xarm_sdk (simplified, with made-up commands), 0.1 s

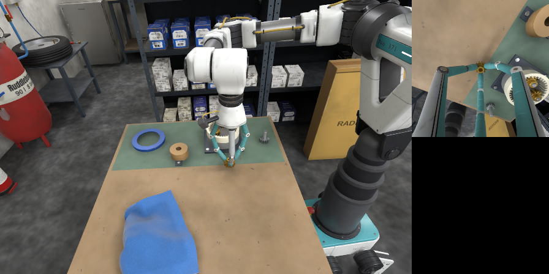R 477 5 862, 0 0 -100, -12 -99 0, 20, tips 0 -15 199, 16 8 200, -14 9 200. Base. Camera 579 491 1374, -5 -76 -65, -99 12 -6
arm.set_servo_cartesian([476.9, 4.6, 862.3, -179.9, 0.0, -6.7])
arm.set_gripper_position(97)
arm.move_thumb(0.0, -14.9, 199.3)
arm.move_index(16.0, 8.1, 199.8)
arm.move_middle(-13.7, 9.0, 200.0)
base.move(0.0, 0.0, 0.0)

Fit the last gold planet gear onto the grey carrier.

arm.set_servo_cartesian([470.5, -22.7, 902.7, -179.9, 0.0, -5.4])
arm.set_gripper_position(26)
arm.move_thumb(0.0, -3.4, 195.5)
arm.move_index(-0.5, -0.5, 193.7)
arm.move_middle(1.6, -0.7, 194.1)
base.move(0.0, 0.1, 0.0)
